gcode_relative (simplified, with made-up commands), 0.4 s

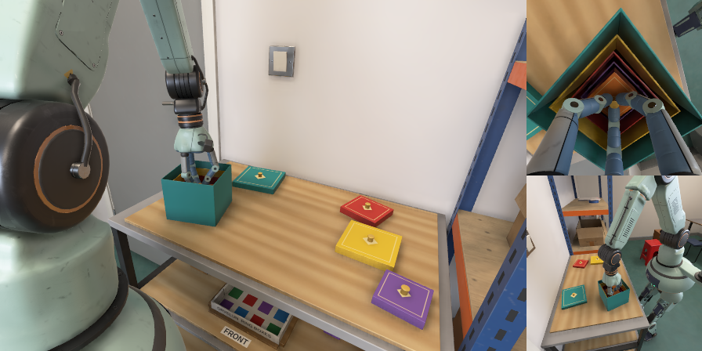R 387 64 85, -8 -12 -99, -40 91 -8, 8, tips 0 -12 146, 10 5 146, -11 6 146. Base. Camera -174 -293 417, 86 28 -43, 32 -95 3

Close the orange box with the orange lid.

G91 G1 X-2.8 Y-2.7 Z-2.2 A1.9 B-1.2 C0.0 S0.0
